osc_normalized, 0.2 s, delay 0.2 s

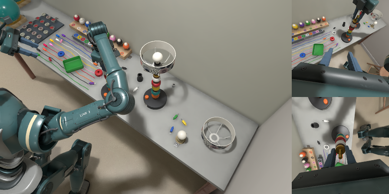R 420 -322 238, 1 0 -100, -99 16 -1, 29. L 356 -29 327, 33 -63 -71, -89 -46 0, 47. Base. Camera -169 -676 1026, 51 14 -85, 26 -97 -1

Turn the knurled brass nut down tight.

[0.001, -0.006, 0.001, -0.002, -0.005, -0.120, 0.19, 0.000, 0.000, 0.000, 0.000, 0.000, 0.000, 0.14, 0.000, 0.000, 0.000]
